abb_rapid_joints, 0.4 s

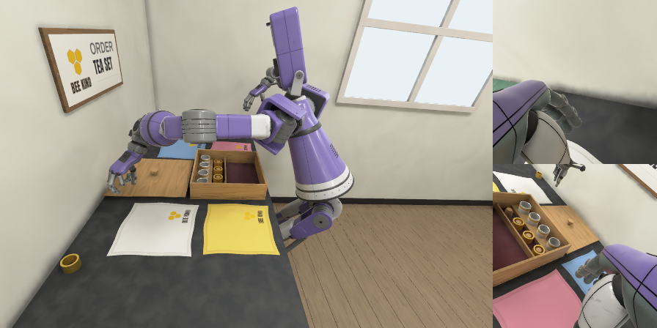R joints 41 86 12 127 114 -76 -17, 365 -261 282, 0 0 -100, 53 85 0, 96, tips 15 -12 123, 21 106 124, 4 106 125, -13 107 122. L joints -41 116 50 84 65 -80 110, 519 521 123, 0 0 -100, -9 -100 0, 50, tips 15 -14 125, 24 -79 125, 6 -79 125, -10 -40 66. Torso joints 410. Base. Camera -153 961 648, 35 -80 -49, -89 -45 10
T_ROB_R: MoveAbsJ [40.6,86.4,12.1,127.3,114.1,-76.4,-17.4], vmax, fine, tool0;
T_ROB_R: g_MoveTo 96.0;
T_ROB_R: Set_thumb [15.0,-12.2,123.0];
T_ROB_R: Set_index [21.1,105.8,124.2];
T_ROB_R: Set_middle [4.0,106.4,125.3];
T_ROB_R: Set_ring [-12.5,106.8,121.6];
T_ROB_L: MoveAbsJ [-41.3,116.2,49.9,84.2,64.8,-80.0,109.8], vmax, fine, tool0;
T_ROB_L: g_MoveTo 50.5;
T_ROB_L: Set_thumb [15.1,-13.7,124.7];
T_ROB_L: Set_index [23.7,-79.2,125.4];
T_ROB_L: Set_middle [6.2,-79.2,125.4];
T_ROB_L: Set_ring [-9.8,-40.0,65.7];
Set_torso [409.5];
Set_base [0.0,0.0,0.0];

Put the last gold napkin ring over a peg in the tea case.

T_ROB_R: MoveAbsJ [40.6,86.7,11.9,127.3,114.1,-76.2,-17.4], vmax, fine, tool0;
T_ROB_R: Set_thumb [14.9,-12.0,123.1];
T_ROB_R: Set_index [21.1,105.6,124.3];
T_ROB_R: Set_middle [3.9,106.3,125.3];
T_ROB_R: Set_ring [-12.6,106.7,121.6];
T_ROB_L: MoveAbsJ [-41.3,116.1,49.9,84.2,64.8,-79.9,109.7], vmax, fine, tool0;
T_ROB_L: g_MoveTo 51.0;
T_ROB_L: Set_thumb [15.0,-13.8,124.7];
T_ROB_L: Set_index [23.6,-79.9,125.4];
T_ROB_L: Set_ring [-9.8,-40.0,65.8];
Set_base [-16.1,54.7,1.3];
